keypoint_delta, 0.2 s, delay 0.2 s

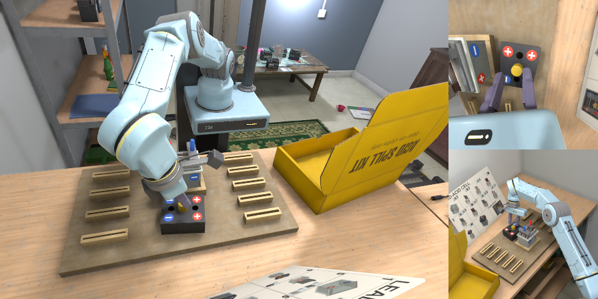R -46 408 331, 32 93 16, 44 1 -90, 32. Camera 513, 5 63 77, 100 -8 0

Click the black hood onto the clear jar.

R499522502499499501499499501
